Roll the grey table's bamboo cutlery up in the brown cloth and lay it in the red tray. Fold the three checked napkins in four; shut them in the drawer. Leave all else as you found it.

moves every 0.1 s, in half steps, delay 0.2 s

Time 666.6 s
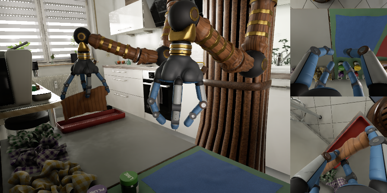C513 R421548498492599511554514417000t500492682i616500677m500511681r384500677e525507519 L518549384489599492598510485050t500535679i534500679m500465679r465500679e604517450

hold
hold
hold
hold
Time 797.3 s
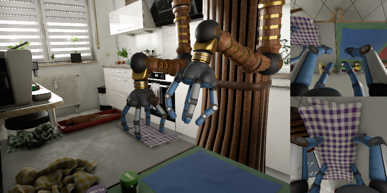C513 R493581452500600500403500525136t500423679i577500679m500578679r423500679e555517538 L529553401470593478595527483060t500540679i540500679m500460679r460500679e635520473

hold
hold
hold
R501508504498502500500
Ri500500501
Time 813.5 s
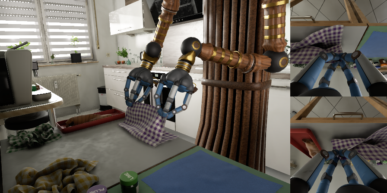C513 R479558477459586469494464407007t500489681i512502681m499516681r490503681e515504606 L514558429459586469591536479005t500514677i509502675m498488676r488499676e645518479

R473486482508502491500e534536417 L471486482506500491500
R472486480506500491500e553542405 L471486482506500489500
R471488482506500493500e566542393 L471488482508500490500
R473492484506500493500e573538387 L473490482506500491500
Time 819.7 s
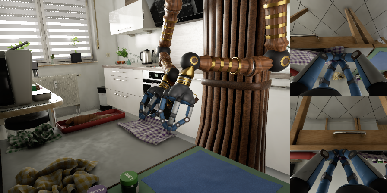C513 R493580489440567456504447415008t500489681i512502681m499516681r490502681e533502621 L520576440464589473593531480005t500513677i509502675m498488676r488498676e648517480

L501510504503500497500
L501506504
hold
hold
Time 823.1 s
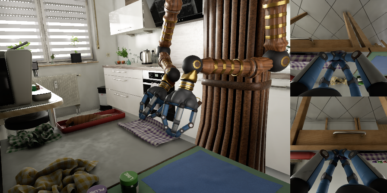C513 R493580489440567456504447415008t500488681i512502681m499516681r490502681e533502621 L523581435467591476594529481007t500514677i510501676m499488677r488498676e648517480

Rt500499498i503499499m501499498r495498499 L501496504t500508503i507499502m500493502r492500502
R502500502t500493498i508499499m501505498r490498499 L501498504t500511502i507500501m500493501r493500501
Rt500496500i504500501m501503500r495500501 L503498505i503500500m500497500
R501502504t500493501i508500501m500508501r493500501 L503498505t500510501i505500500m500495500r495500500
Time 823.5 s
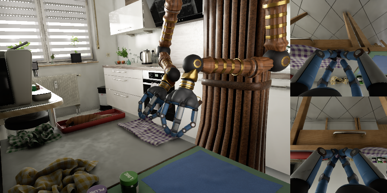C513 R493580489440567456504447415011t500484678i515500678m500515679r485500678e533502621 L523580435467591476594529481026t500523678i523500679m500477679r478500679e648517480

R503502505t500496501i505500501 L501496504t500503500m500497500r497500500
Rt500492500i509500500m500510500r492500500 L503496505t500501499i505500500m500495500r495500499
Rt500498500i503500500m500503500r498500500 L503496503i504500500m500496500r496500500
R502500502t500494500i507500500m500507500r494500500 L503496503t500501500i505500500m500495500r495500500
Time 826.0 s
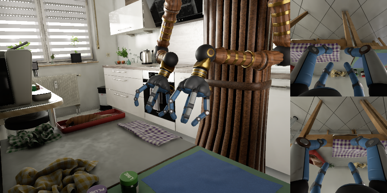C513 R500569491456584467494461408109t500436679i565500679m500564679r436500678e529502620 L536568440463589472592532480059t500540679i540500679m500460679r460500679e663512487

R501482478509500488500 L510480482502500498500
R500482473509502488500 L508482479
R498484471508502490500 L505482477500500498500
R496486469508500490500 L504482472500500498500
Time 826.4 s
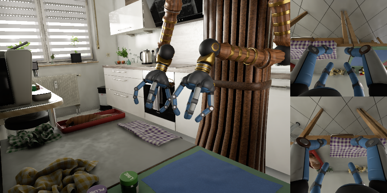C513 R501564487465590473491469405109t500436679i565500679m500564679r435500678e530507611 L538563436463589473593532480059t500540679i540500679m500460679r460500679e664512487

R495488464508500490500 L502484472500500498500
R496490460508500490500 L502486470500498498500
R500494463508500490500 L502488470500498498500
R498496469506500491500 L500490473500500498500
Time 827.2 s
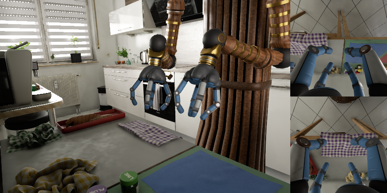C513 R500560471480597485487482403109t500436679i565500679m500564679r435500678e538518583 L539556423466590475593530481059t500540679i540500679m500460679r460500679e657514484

hold
hold
R498502498500500500500t500497500i503500500m500503500r497500500
R496504489502500498500t500493500i507500500m500507500r493500500
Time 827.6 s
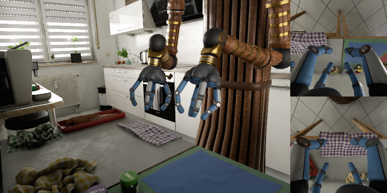C513 R500560470481597486486483402109t500436679i565500679m500564679r435500678e539518580 L539556422466591475594530481059t500540679i540500679m500460679r460500679e657515484

R494506482503500495500m500507500
R492510478506500493500
R489514475506498493500
R490516471506498493500
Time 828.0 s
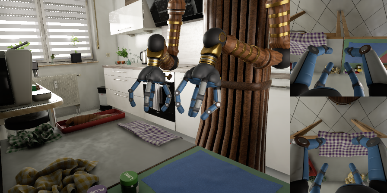C513 R499560467483598487486485402120t500430679i570500679m500570679r430500678e541519575 L539556422466591475594530481059t500540679i540500679m500460679r460500679e657515484

R489518473506500493500
R491520476506500491500
R490522478506500491500
R490524479508500493500
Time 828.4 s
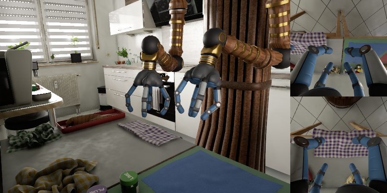C513 R497564460491599492486491401123t500429679i571500679m500571679r429500678e547520558 L539556422466591475594530481059t500540679i540500679m500460679r460500679e657515484

R492526482505500495500
R491530484503500495500
R492532488503500495500
R495532493503500495500e516488442
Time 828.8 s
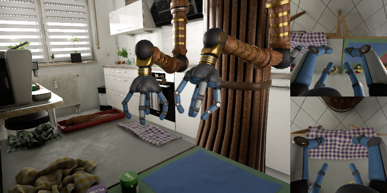C513 R495569456496600497486497401123t500429679i571500679m500571679r429500678e550519548 L539556421466591475594530481059t500540679i540500679m500460679r460500679e657515484

R498532500502502498500
R502528502
R501522504
R501516504
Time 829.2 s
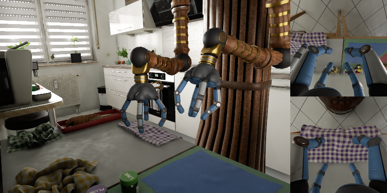C513 R494576453500600500486500401123t500429679i571500679m500571679r429500678e552518542 L539556422466591475594530481059t500540679i540500679m500460679r460500679e657514484

hold
hold
R502502502
hold
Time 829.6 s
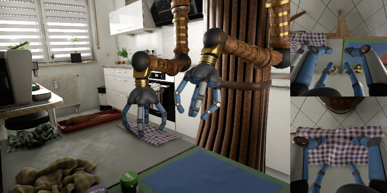C513 R494580453499600500485500401123t500429679i571500679m500571679r429499678e552518542 L539556422466591475594530481059t500540679i540500679m500460679r460500679e657514484

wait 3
R501504504
hold
R502506502
R502506502
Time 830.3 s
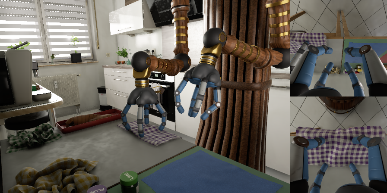C513 R494580453500600500485500401123t500429679i571500679m500571679r428500678e552518543 L539556422466591475594530481059t500540679i540500679m500460679r460500679e657514484

hold
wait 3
R498504502500498500500
R492506498
R489506494500498500500
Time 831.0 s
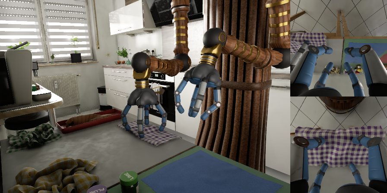C513 R494581453500600500485500401123t500429679i571500679m500571679r428500678e552518543 L539556422466591475594530481059t500540679i540500679m500460679r460500679e657514484

R486506491500498500500
R480506488500498502500i499502500
R478506487500496502500
R478506487500496500500r499501501
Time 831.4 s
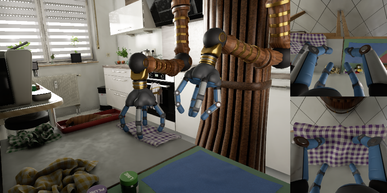C513 R491581451501600500487500401123t500429679i573499679m500571678r429499678e553517538 L539556422466591475594530481059t500540679i540500679m500460679r460500679e657514484

R481506486500496502500i498501501
R483504486500496502500
R484506488500496500500r498502501
R484506488500496500500i497501500
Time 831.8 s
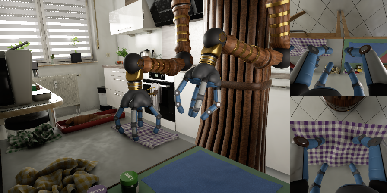C513 R486581447500600499491500400123t500429679i573500679m500571679r429499679e552515530 L539556422466591475594530481059t500540679i540500679m500460679r460500679e657514484

R486506489500494500500
R486506489500486500500
R488504489500480500500
R488504489500476500500r498502500
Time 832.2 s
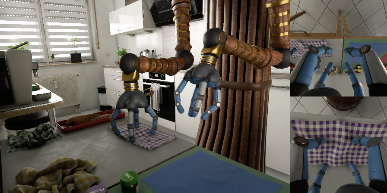C513 R483581444500600500496500400123t500429679i571500679m500571679r429499679e551513524 L539556422466591475594530481059t500540679i540500679m500460679r460500679e657514484

R490504488500472500500
R490504490500472500500
R490504490498474500500
R492506490498474500500i499499500
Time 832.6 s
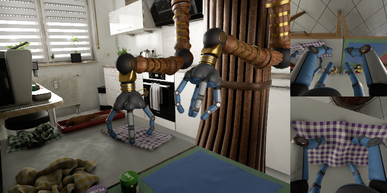C513 R480581441500600500512500401123t500429679i571501679m500571679r428500679e550512521 L539556422466591475594530481059t500540679i540500679m500460679r460500679e657514484

R494506489500472500500
R494506491500472500500
R495506493500474500500r500501500
R499506496500474500500i500499500r500501501
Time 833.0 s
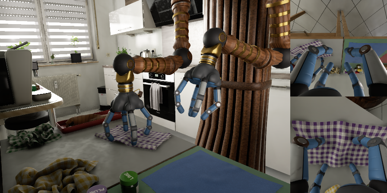C513 R478581437501600500535500406123t500429679i571501679m500571679r427500679e547510517 L539556422466591475594530481059t500540679i540500679m500460679r460500679e657514484

R502506498500472500500
R504506501500472500500
R504506501500472500500i500498500
R504506501500472500500r501502500
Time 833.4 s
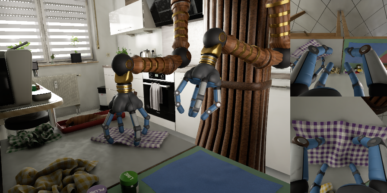C513 R478581436500600500551500414123t500429679i571501679m500571679r428500679e546510517 L539556422466591475594530481059t500540679i540500679m500460679r460500679e657514484

R506506501500472500500
R506506501500472500500
R506508501500472500500i501499501
R506508501500474500500
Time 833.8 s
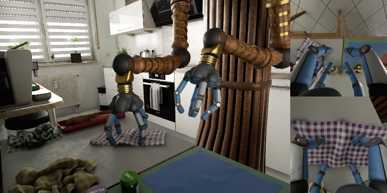C513 R478581435500600500568500426123t500429679i571500679m500571679r428501679e545510518 L539556422466591475594530481059t500540679i540500679m500460679r460500679e657514484

R506506501500474500500r500500501
R506508501500472500500
R506508501500472500500i501498500r500500501
R506506501500472500500r500501500
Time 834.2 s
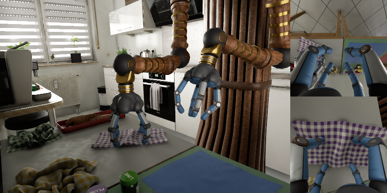C513 R479581434500600500581500441123t500429679i571501679m500571679r428501679e545510518 L539556422466591475594530481059t500540679i540500679m500460679r460500679e657514484

R508506502500472500500
R509506504500472500500
R509506504500472500500
R511506506500472500500
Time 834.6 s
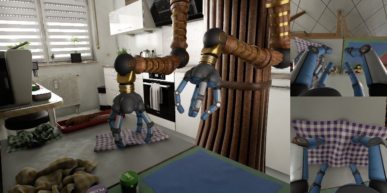C513 R480581433500600500591500459123t500429679i572500679m500571679r429500679e544511519 L539556422466591475594530481059t500540679i540500679m500460679r460500679e657514484

R514506509500474500500
R514506511500476500500r499502499
R512508511500478500500
R510508508500484500500
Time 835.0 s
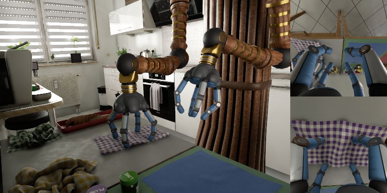C513 R482581434500600500598500479123t500429679i572499679m500571679r428500679e544512521 L539556422466591475594530481059t500540679i540500679m500460679r460500679e657514484

R509506508500490500500r500499500
R505506507500494500500i502499501
hold
Ri503500501r501500501
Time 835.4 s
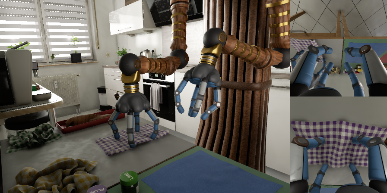C513 R484581434500600501600500492123t500429679i571499679m500571678r428500678e544512522 L539556422466591475594530481059t500540679i540500679m500460679r460500679e657514484

Rm500501501
hold
R503506505498500502500
Ri502501500
R503504507497500503500
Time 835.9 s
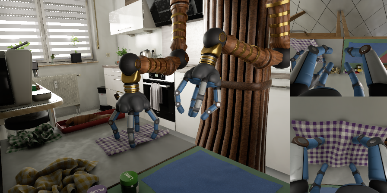C513 R484581434500600500600500492124t500429679i572499679m500572679r428500679e544512522 L539556422466591475594530481059t500540679i540500679m500460679r460500679e657514484

R503504507495500505500m500501500
R505504507495500505500
R505504507495500505500m500501499
R505504507495500505500
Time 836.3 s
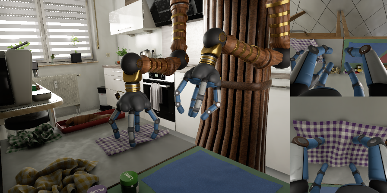C513 R485581435498600498600502492123t500429679i572500679m500571679r428500679e545513524 L539556422466591475594530481059t500540679i540500679m500460679r460500679e657514484

R507506508
R509506508
R512506511498500502500
R514506513i503502500m500500501
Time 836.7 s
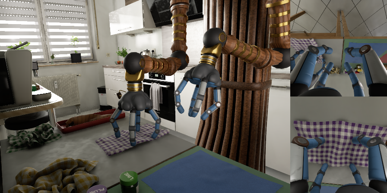C513 R485580435496600497600504492124t500429679i571499679m500572678r429500679e546514528 L539556422466591475594530481059t500540679i540500679m500460679r460500679e657514484

R516506514m501500501
R516506514
R515506515
R512506513
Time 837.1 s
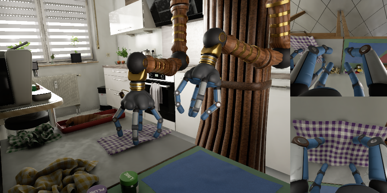C513 R488580437495600496600504492123t500429679i572500679m499571679r429500679e546515530 L539556422466591475594530481059t500540679i540500679m500460679r460500679e657514484

R508506510
R507506508i501502501m501502501
hold
hold
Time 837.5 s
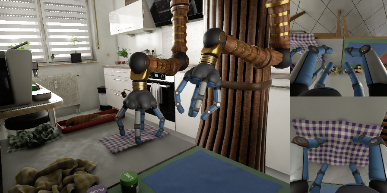C513 R490580439495600496600504492123t500429679i573500679m500571679r429500679e547516533 L539556422466591475594530481059t500540679i540500679m500460679r460500679e657514484

Rm501502500
Ri500501500 L499502504t500503500i503500500m500497500r498500500
R501498504m501503500 L496502509t500508500i508500500m500492500r492500500
R501488504498504502500 L492502519t500513500i513500500m500487500r487500500
R501476504500506500500m500501500 L488504528498500502500t500516500i517500500m500483500r483500500
R501466506500508500500i499499500m499499500 L485508534t500514500i515500500m500485500r485500500
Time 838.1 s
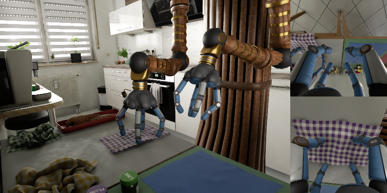C513 R490579439495600496600504492125t500429679i573501679m501573679r429500679e547516533 L539556423466591475594530481070t500545679i544500679m500456679r455500679e657515484

R497464505498512500500 L482508535t500509500
R494468509498518500500 L482508535
R485470513498522500500 L485508532498500502500
R477474520500522500500 L486508530
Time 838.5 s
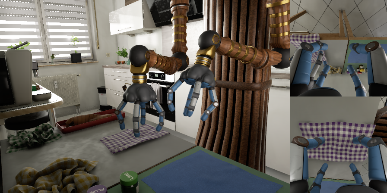C513 R490573439495600496599504486125t500429679i572500679m500573679r429500679e547516533 L535557428465590474593531481101t500561679i560500679m500440679r440500679e657514484

R471476522498522500500 L488508526
R466478527498524500500 L488508526500502502500
R459480530498524500500 L489508524
R456480534498522500500 L489506522500500502500
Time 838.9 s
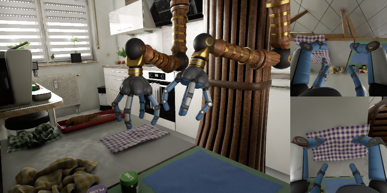C513 R485566442495600495595504469125t500429679i572500679m500573679r429500679e546516533 L532559434465590473593531481104t500562679i562500679m500439679r438500679e656515483

R454482535498522502500 L489506522
R453484537500524502500 L489508522
R455484538500524500500 L487508522498500502500
R455484538498524500500 L487508524
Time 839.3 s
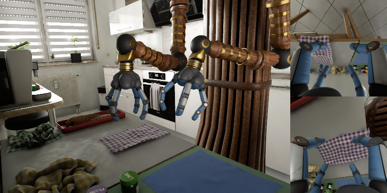C513 R475562449494600495588503452124t500429679i572500679m500573679r429500679e545516534 L529560439463589473593532480104t500562679i562500679m500438679r438500679e656515483

R457486538498524500500e491492476 L487508524
R459488538498524502500 L486508526
R464488535498524502500 L484510529500500502500
R463488537498526500500 L481510531
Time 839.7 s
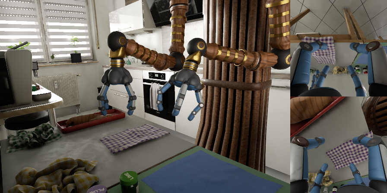C513 R465558457493600495577502436124t500429679i572500679m500573679r429500679e543516533 L526562443463589472593532480104t500562679i562500679m500438679r438500679e655515482

R466486536498526500500 L481512533
R465488538498526500500 L481512533498502502500
R465490540498526500500 L478512534
R467490538498526500500 L476512536500500502500
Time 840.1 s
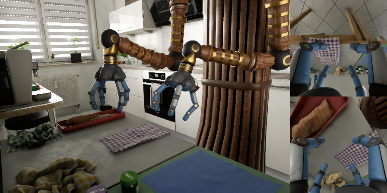C513 R456555465492600494563501422124t500429679i572500679m500573679r429500679e541515533 L522564449462588472592533480104t500562679i562500679m500438679r438500679e652516481

R467490538498526500500 L476514538500500502500
R467492538496526499500 L478514538
R470494535496524499500 L478514536500500502500
R475494531498520500500e489490473 L481512531
